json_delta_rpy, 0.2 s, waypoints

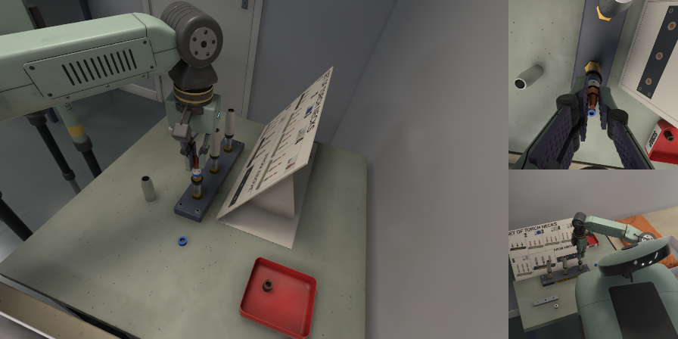R 648 104 150, 0 0 -100, 92 39 0, 10. Base. Camera 899 -192 526, -26 65 -71, 86 49 14

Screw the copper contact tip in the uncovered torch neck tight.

{"arm": {"position": {"x": -0.2, "y": 0.2, "z": 0.1}, "rotation": {"roll": 0.0, "pitch": 0.0, "yaw": -22.5}, "grip": 0.00}, "base": {"forward": -0.1, "left": 0.0, "turn_left": 0.0}}
